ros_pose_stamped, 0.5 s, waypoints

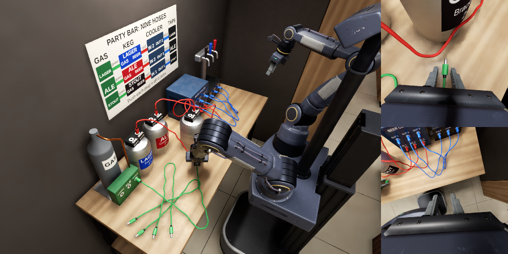R 276 -332 1163, 25 -5 -97, -21 -98 0, 31. L 459 126 798, 24 -44 -86, -88 -48 0, 31. Base. Camera 106 814 1759, 36 -64 -68, -86 -50 1
right_pose: {position: {x: 0.2762, y: -0.3321, z: 1.1626}, orientation: {x: 0.986, y: -0.103, z: 0.127, w: 0.014}}
right_gripper: {position: 0.0308}
left_pose: {position: {x: 0.4593, y: 0.1256, z: 0.7976}, orientation: {x: 0.832, y: -0.491, z: 0.223, w: 0.133}}
left_gripper: {position: 0.0308}
base: {forward: 0.0000, left: 0.0000, turn_left: 0.000}

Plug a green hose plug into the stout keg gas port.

right_pose: {position: {x: 0.2764, y: -0.3320, z: 1.1626}, orientation: {x: 0.986, y: -0.103, z: 0.128, w: 0.014}}
left_pose: {position: {x: 0.4593, y: 0.1252, z: 0.7978}, orientation: {x: 0.831, y: -0.492, z: 0.225, w: 0.130}}
left_gripper: {position: 0.0000}
base: {forward: -0.0001, left: 0.0000, turn_left: 0.000}
